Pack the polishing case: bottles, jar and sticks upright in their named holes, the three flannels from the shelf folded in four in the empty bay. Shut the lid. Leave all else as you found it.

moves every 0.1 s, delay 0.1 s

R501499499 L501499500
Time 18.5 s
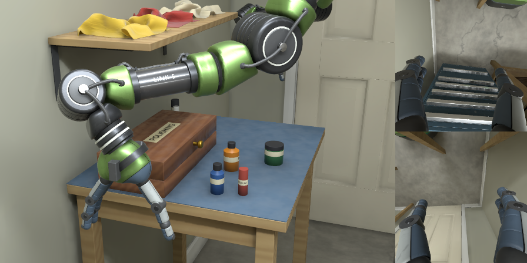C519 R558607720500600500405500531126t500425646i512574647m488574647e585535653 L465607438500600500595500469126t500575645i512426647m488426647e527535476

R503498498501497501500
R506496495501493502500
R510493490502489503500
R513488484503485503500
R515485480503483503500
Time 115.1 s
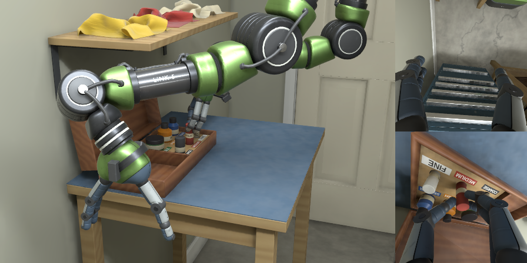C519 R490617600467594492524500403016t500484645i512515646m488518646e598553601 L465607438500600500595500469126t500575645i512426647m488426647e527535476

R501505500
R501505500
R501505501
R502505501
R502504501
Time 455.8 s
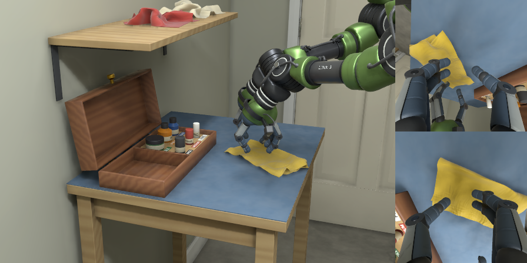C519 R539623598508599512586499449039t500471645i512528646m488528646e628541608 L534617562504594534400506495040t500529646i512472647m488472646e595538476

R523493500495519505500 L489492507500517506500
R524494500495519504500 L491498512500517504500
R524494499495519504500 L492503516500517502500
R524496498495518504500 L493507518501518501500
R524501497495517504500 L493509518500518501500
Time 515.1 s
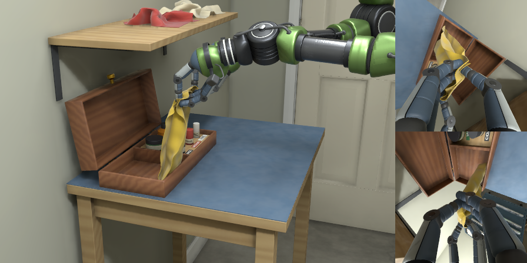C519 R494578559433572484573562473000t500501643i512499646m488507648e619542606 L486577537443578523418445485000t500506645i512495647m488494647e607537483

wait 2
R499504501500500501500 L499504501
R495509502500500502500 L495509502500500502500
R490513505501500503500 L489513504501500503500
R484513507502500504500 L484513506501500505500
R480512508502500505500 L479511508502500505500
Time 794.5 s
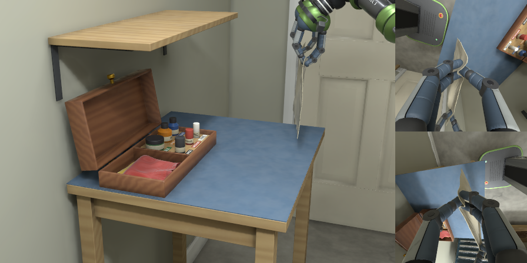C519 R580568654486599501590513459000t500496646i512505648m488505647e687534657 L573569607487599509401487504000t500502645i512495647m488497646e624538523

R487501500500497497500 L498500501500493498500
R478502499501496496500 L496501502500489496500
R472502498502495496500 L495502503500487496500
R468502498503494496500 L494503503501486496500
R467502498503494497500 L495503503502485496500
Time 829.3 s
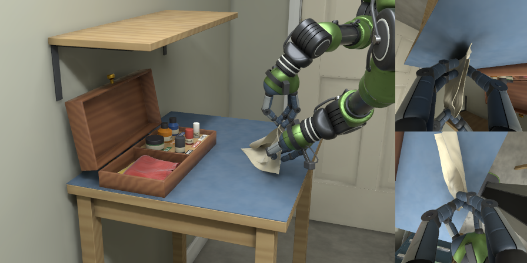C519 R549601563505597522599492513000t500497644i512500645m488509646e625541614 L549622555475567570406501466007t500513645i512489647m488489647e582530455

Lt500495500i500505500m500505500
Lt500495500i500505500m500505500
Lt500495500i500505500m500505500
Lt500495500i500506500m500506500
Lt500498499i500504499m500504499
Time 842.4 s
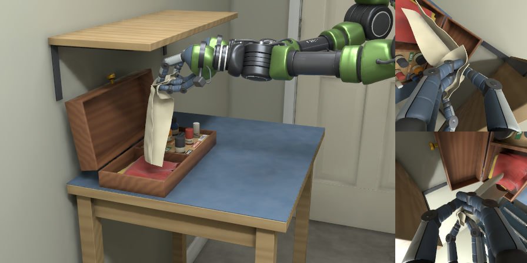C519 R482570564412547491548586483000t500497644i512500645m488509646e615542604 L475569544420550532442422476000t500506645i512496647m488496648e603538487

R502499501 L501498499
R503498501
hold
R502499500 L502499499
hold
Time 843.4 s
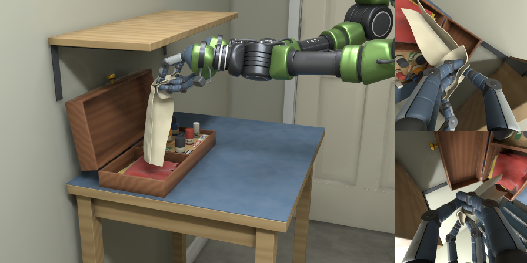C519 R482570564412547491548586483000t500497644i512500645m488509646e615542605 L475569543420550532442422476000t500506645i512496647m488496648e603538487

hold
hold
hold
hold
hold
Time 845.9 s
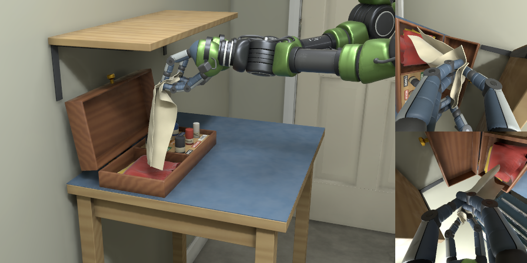C519 R485571563415548480552582477000t500497644i512500645m488509646e618542606 L477569543417555511445416507000t500506645i512496647m488496648e601538485

R503500500498499499500 L503499500493500501500
hold
hold
hold
hold
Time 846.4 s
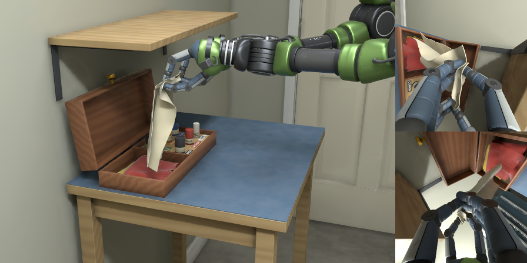C519 R485571563416549478553581476000t500497644i512500645m488509646e619542606 L478569543417555507446417512000t500506645i512496647m488496648e601538485

hold
hold
hold
hold
R502499500 L502501500
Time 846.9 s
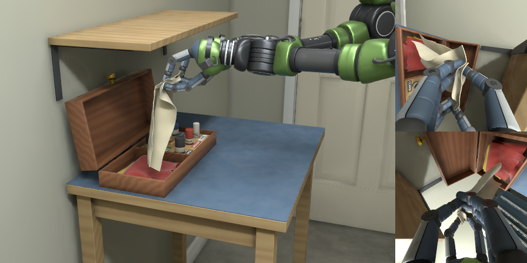C519 R485571563416549478553581476000t500497644i512500645m488509646e619542606 L478569543417555507446417512000t500506645i512496647m488496648e601538484

R503498500500500499500 L503502501
R504498501 L505503501499500499500
R505497501499500499500 L505503502
R506497501499500499500 L506503502499500499500
R506497501 L506503502
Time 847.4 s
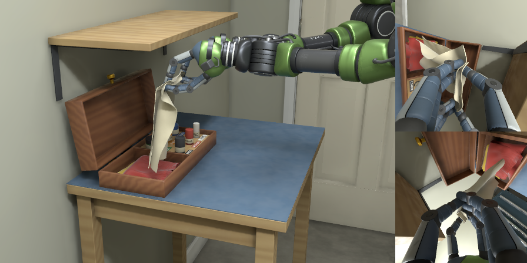C519 R486570564416550478554580475000t500497644i512500645m488509646e620542607 L479571543417556507445417512000t500506645i512496647m488496648e601538484

R506497501500500499500 L506503501500500499500
R505497502500500499500 L505503501500500499500
R504498501 L504502501499500499500
R503499501499500499500 L503502501499500499500
L502501501
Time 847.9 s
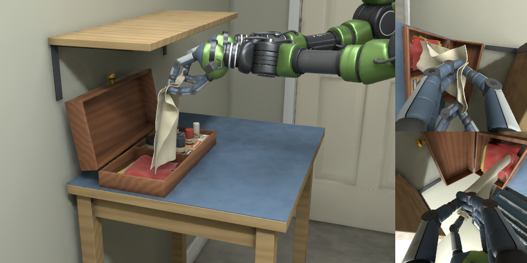C519 R488570564417551478556579475000t500497644i512500645m488509646e622542608 L481572544418557506444418513000t500506645i512496647m488496648e601538483

hold
hold
hold
hold
hold
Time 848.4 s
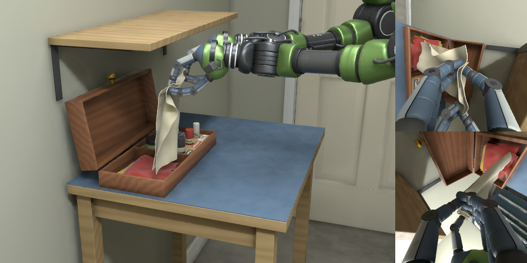C519 R488570564417551477556579475000t500497644i512500645m488509646e622542608 L481573544418557506444418513000t500506645i512496647m488496648e601538483

hold
hold
hold
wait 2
R502502500500500499500 L504502499500500499500
R502506500500500498500 L506505498
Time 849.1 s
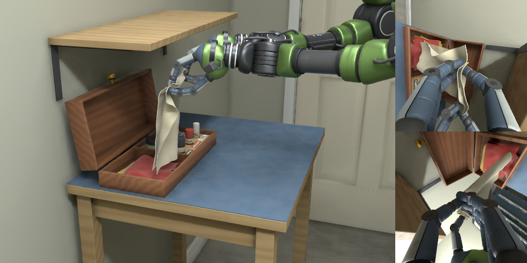C519 R488570564417551477556579475000t500497644i512500645m488509646e622542608 L481573544418558506444419513000t500506645i512496647m488496648e601538483

R501510500499500497500 L507509498499500497500
R498513501498500497500 L505512498498500497500
R495514502498500496500 L500513500498500496500
R492514503 L495514501
R490512503499500497500 L491513503499500497500
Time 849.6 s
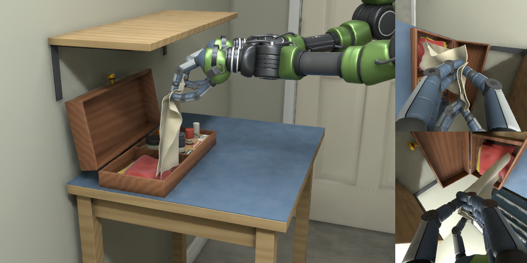C519 R487574564420555476560576473000t500497644i512500645m488509646e620542607 L482577543421561505440421514000t500506645i512496647m488496648e600538483

R489511504499500497500 L489512503499500497500
R488510504 L488510504499500497500
R488510504499500498500 L487509504499500498500
R488509504500500498500 L487509504499500498500
R488508504500500498500 L487508504499500498500
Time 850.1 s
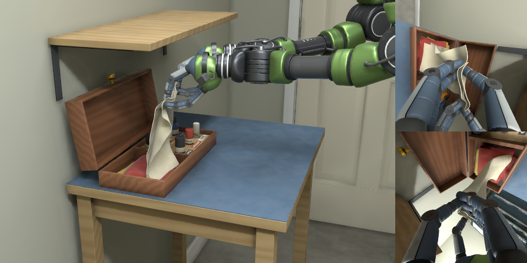C519 R482580566422557475562573472000t500497644i512500645m488509646e615542605 L477583545423564504437424515000t500506645i512496647m488496648e596540488

R488509504500500498500 L487509504499500498500
R487509504499500498500 L487508504499500498500
R487509504499500498500 L487509504
R488509504 L487508504
R488509505 L487509504500500499500
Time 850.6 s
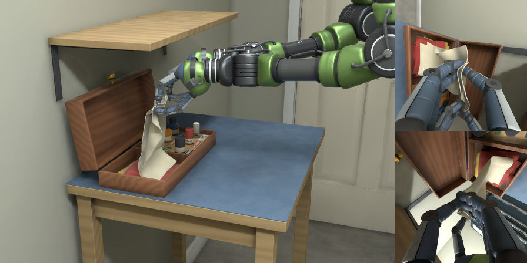C519 R476584567424559475565571472000t500497644i512500645m488509646e609541603 L471587547425566504435426516000t500506645i512496647m488496648e591541493

R488509505499500499500 L487509505500500498500
R488509504 L487509505
R488509504500500498500 L487509504499500499500
R488509504 L487509504499500499500
R488509505500500499500 L487509504
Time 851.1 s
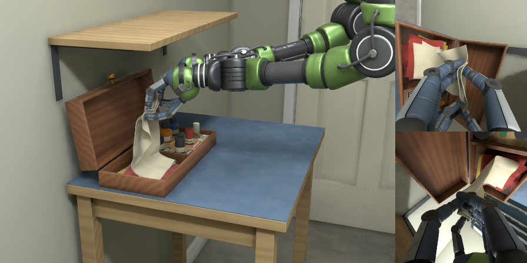C519 R470588569425561474566570472000t500497644i512500645m488509646e602541601 L464591548427568503433427516000t500506645i512496647m488496648e585542497

R489509504 L488508504500500499500
R490508504499500499500 L489507504
R492506503 L491506503500500499500
R494504502 L493505503
R497503502
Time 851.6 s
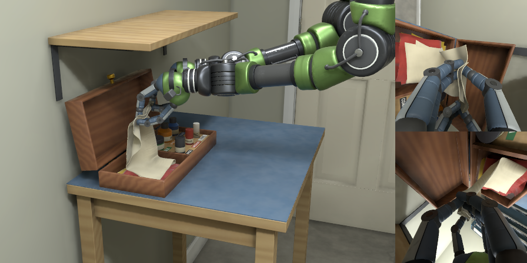C519 R465592571426562474567568471000t500497644i512500645m488509646e597540600 L459595550428569503432428516000t500506645i512496647m488496648e580542501

hold
hold
hold
hold
hold
hold
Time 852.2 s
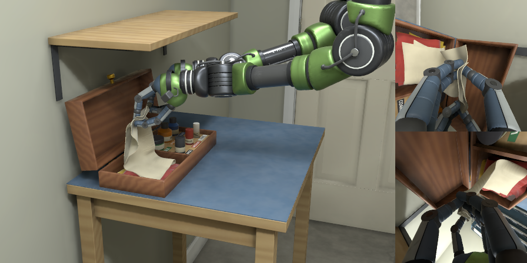C519 R464593571426562474567568471000t500497644i512500645m488509646e596540600 L458595550428569503432428516000t500506645i512496647m488496648e579542501

hold
R498502500500500499500 L498501501499500499500
R496505501499500498500 L496504501499500498500
R493508502499500497500 L492507502499500497500
R491511503499500496500 L490510503498500497500
R489512504499500496500 L488511504498500496500
R490513504498500495500 L488512504498500495500
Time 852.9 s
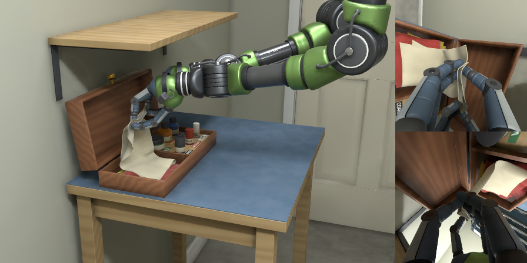C519 R461596572428564473569566470000t500497644i512500645m488509646e591538599 L455598551430572502430431518000t500506645i512496647m488496648e575542504

R493514503497501494500 L490512503498500494500
R497515502497501492500 L492513503497500493500
R501515500497500491500 L496513501497500492500
R504514499497500490500 L499512500497500491500
R506513498497500490500 L502511499496500490500
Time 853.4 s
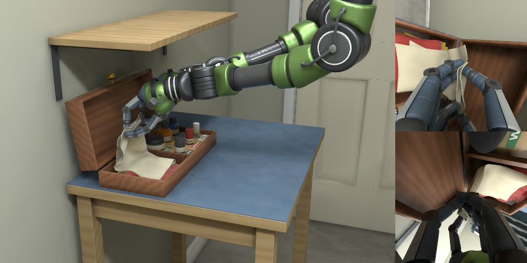C519 R459603572435570471576556467000t500497644i512500645m488509646e585537599 L451604552438578499423439520000t500506645i512496647m488496648e569541508

R507512497496500490500 L503510499496500490500
R509512497496500490500 L505510498496500490500
R511512496496500490500 L507511498496500490500
R512512496496500491500 L508511497496500491500
R513511496496500491500 L509510497497500491500
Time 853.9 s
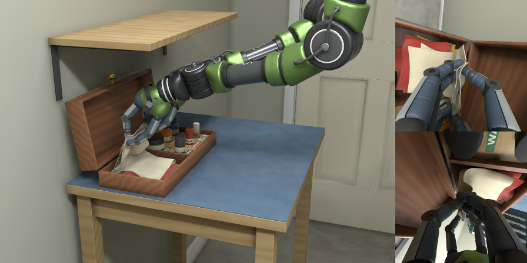C519 R462609571446578467583542464000t500497644i512500645m488509646e584536599 L453610551450586494415452523000t500506645i512496647m488496647e566540509

R513512496496500490500 L510510497497500490500
R513511495496500490500 L511510497496500490500
R513512495497499490500 L511511496496500490500
R513512495497499491500 L512511496496501490500
R512511496497500492500 L511510497497501491500
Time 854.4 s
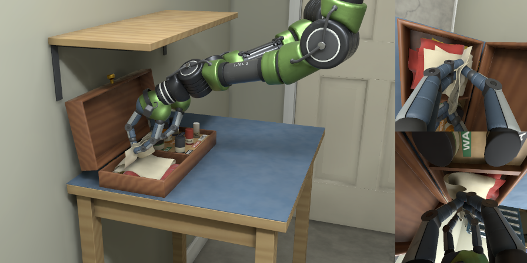C519 R468614569458582462588528463000t500497644i512500645m488509646e584536599 L457615550463592489409466525000t500506645i512496647m488496647e564540510

R512509496497500493500 L511509498497500492500
R510507497498500494500 L509507498498500494500
R508506497498500495500 L508505498498500495500
R505503498
R503501499 L503501499
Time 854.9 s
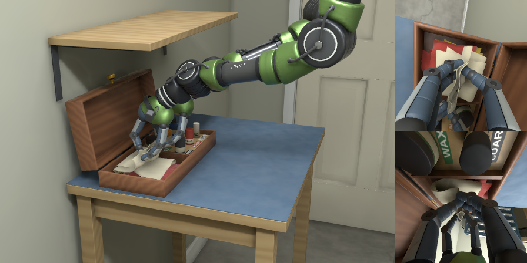C519 R472618568466585459591518462000t500497644i512500645m488509646e584536599 L461618549473595486406477527000t500506645i512496647m488496647e563540510

hold
hold
hold
R504503499499500498500 L503503499499500497500
R506507498498500496500 L505506498498500495500
R508509497498500494500 L507509497498500494500
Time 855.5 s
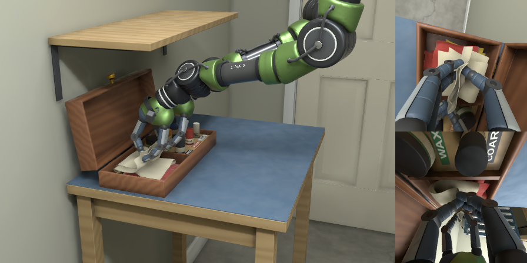C519 R473619567467585459591516462000t500497644i512500645m488509646e583536599 L462619548475596485406479527000t500506645i512496647m488496647e563539511

R508509497498500494500 L507509497498500494500
R506505497498500496500 L506506498498500495500
hold
L502500500
hold
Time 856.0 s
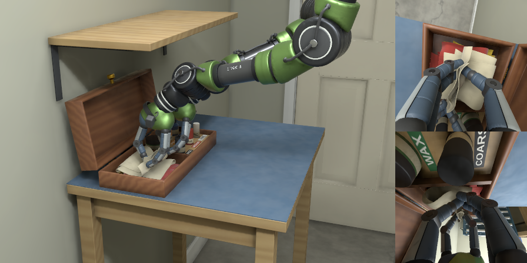C519 R475622566473586456592509461000t500497644i512500645m488509646e582535598 L464622547482597483405487527000t500506645i512496647m488496647e561539512

hold
hold
R501500500500500499500 L500499500502497500500
L500499500503494499500
R501500500501500498500 L501499499505491498500
R501500500501500498500 L501499499507489497500
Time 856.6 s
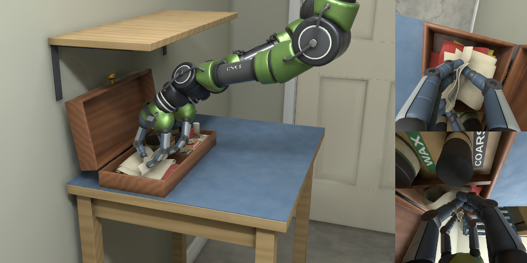C519 R475622566474586456592508461000t500497644i512500645m488509646e581535598 L464622547483597484404487523000t500506645i512496647m488496647e560539512

R501499500501500497500 L501500499508488497500
L501500499508488497500
R501499500500500497500 L501500499507489497500
L501499499506489497500
R501499500501500498500 L501499499505491497500
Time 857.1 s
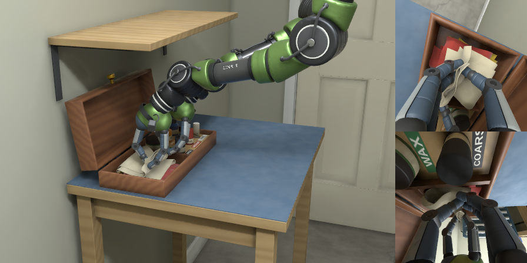C519 R475622566477587457592505461000t500497644i512500645m488509646e580534598 L464623547489599493401490505000t500506645i512496647m488496647e559538512

L501499499504493498500
L501499500503496499500
hold
hold
hold
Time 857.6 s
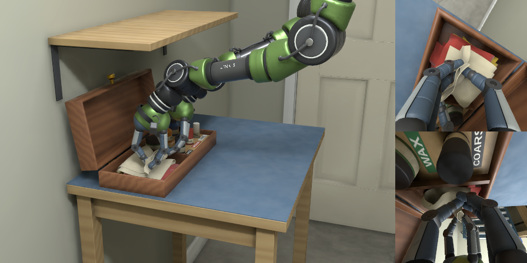C519 R475622566478588458592504461000t500497644i512500645m488509646e579534598 L464623547492600497400492496000t500506645i512496647m488496647e559538512

Rt500521487i500487492m500481491 Lt500476485i500520488m500520488
Rt500507495i500499497m500492496 Lt500490493i500508494m500507494
Rt500491500i500512501m500503499 Lt500506499i500492498m500492498
Rt500485502i500516502m500508501 Lt500512501i500487500m500487500
Rt500484503m500509502 Lt500514503i500487501m500487501
Rt500491502m500506501 Lt500509502m500491501
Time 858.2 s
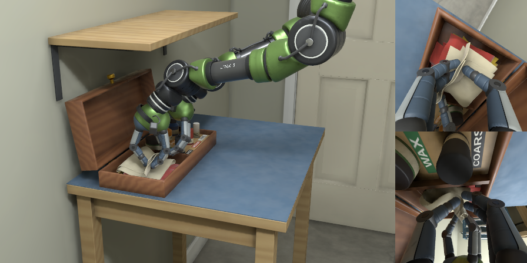C519 R475622566478588458592504461013t500484645i512514646m488515646e580534598 L464623547492600497400492496013t500516645i512485646m488486646e559538512

Rt500497500 Lt500503500i500497500m500497500
hold
Rt500501500 Lt500499500i500501500m500501500
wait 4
R503499500 L503499498
R506498499499500499500 L506498496
R509497498 L509497494500500499500
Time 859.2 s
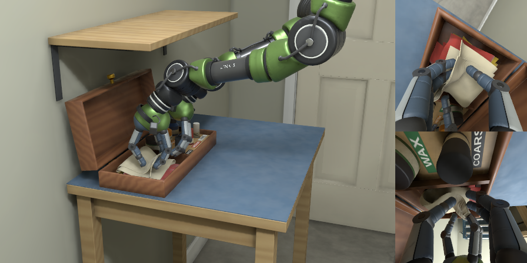C519 R476622566478588458592504461018t500482645i512517647m488517646e580535598 L465623547492600497400492496018t500518646i512483647m488483647e559539511

R511496497 L511496493
R512496497 L512495492
R511495497 L512495492
R511494497 L513495492
R512495498 L512495493
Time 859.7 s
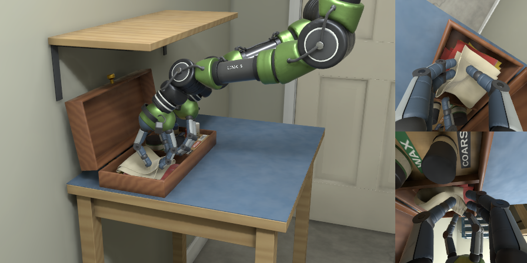C519 R480621565479588457592503461018t500482645i512517647m488517646e586537598 L469621544493600498400493496018t500518646i512483647m488483647e565540508

R510495498 L512495494
R509495498 L510495494500500501500
R508495498501500501500 L509496495
R506496498 L507496496
hold
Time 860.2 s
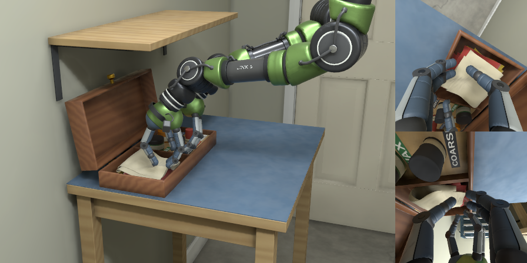C519 R483619564479588458592504461018t500482645i512517647m488517646e590538599 L473619541492600498400492496018t500518646i512483647m488483647e570541506

hold
R501499500
hold
hold
R507493504501501500500t500491500i500509500m500508500 L500497502500501502500t500498499i500501499m500502499
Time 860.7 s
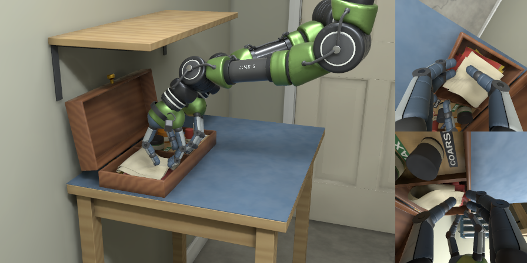C519 R484618564478588458592504461018t500482645i512517647m488517646e591538599 L474619541492600497400492496018t500518646i512483647m488483647e570541506

R512486507504502500500t500489500i500511500m500511500 L499494503501502505500t500492497i500506498m500506498
R518478511506503500500 L498491505501503507500t500497499i500502499m500502499
R523473514508504500500i500505500 L497489506502504509500t500492497i500506498m500506498
R525470516509504500500 L496489509502505509500t500502501i500500501m500499501
R525469517509505499500 L494490512502505510500t500498500i500501500m500501500
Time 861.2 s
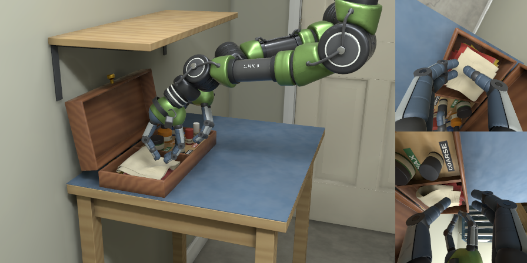C519 R491610569477592467590508458039t500471646i512527647m488528646e602541601 L472616543483598500402483501006t500511643i512488645m488488645e573541504

R525469517509507499500 L492492517501505509500t500504503i500498502m500498502
R525470518508509499500 L490494521501505508500t500498500i500502500m500502500
R525471519506512499500 L490496524500505508500t500503501i500499501m500499501
R524472520504514499500 L490497525501505507500
R524473520503516499500 L491500525501505506500
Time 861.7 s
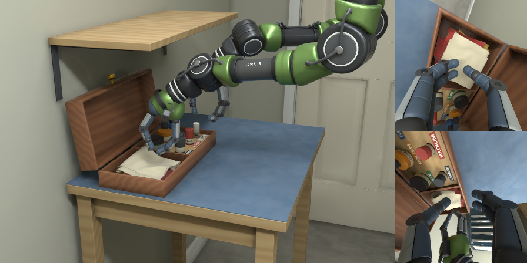C519 R501597577474595480583512446039t500471646i512528647m488528646e613542604 L467614552471596502405471508010t500514645i512487646m488487646e572541506

R525473520503516499500 L490500525501505505500
R524473520503517499500 L490502525500504503500
R524473520503517499500 L490503524500504502500
R524474521503517499500 L489505524501504502500
R524474520503517499500 L489507523501504502500
